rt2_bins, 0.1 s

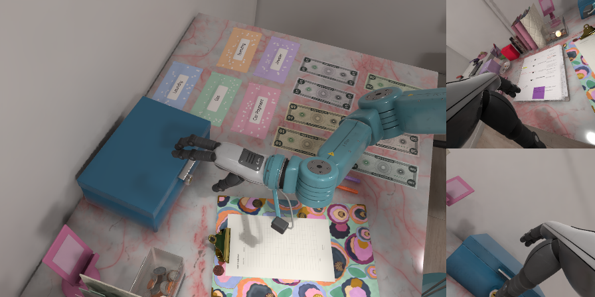R 593 -490 120, 50 -52 -69, 48 -50 72, 96, tips 15 -10 124, 21 103 125, 4 104 126. L 408 -40 160, 0 0 -100, -100 0 0, 96, tips 15 12 123, 21 -106 124, 4 -106 125. Camera 775 -65 815, -28 -52 -80, -90 43 4

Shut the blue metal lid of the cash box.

0 124 131 143 132 132 128 0 128 128 128 128 128 128 128 128 128 128 128 128 128 128 128 0 128 128 128 128 128 128 128 128 128
